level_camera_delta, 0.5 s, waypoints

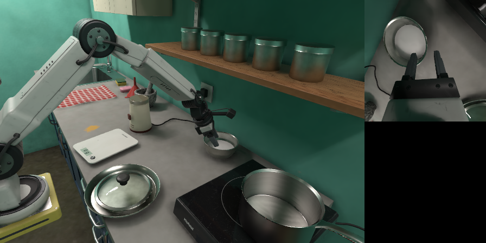R 134 429 698, 49 86 12, -9 19 -98, 35. Camera 534, 1 46 89, 100 -3 0

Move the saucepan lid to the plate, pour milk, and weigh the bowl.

R527547507500500500500
